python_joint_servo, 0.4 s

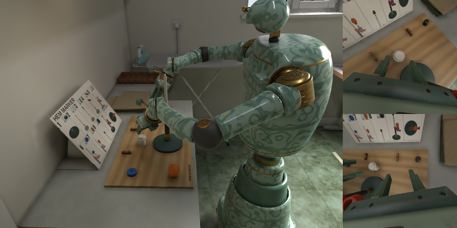R joints 80 45 -78 106 79 -79 -110, 578 -170 176, 52 19 -83, 28 -96 -5, 48. L joints 78 26 -84 85 81 -58 -153, 599 29 117, 39 -46 -80, -76 -65 0, 52. Torso joints 328. Base. Camera 411 940 713, 6 -87 -49, -100 -5 -3
right.servo_j([1.393, 0.788, -1.358, 1.847, 1.372, -1.384, -1.919])
right.gripper.move(0.048)
left.servo_j([1.357, 0.458, -1.458, 1.481, 1.418, -1.007, -2.677])
left.gripper.move(0.052)
torso.move(0.328)
base.move(0.000, 0.000, 0.000)

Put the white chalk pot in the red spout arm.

right.servo_j([1.280, 0.646, -1.409, 1.566, 1.033, -1.375, -1.578])
left.servo_j([1.356, 0.458, -1.458, 1.480, 1.417, -1.006, -2.677])
